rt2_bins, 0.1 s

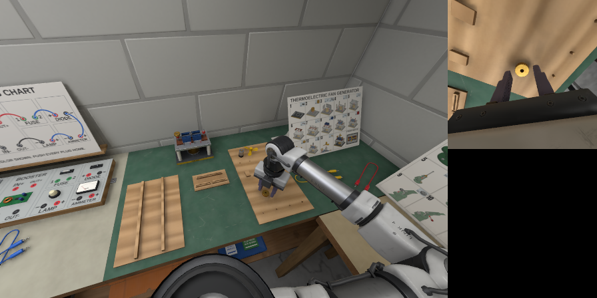R 575 -231 32, -1 0 -100, -69 -72 1, 40. Base. Camera 252 -13 590, 72 -11 -69, -15 -99 0

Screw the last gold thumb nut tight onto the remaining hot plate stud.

0 128 128 125 128 128 128 162 128 128 128
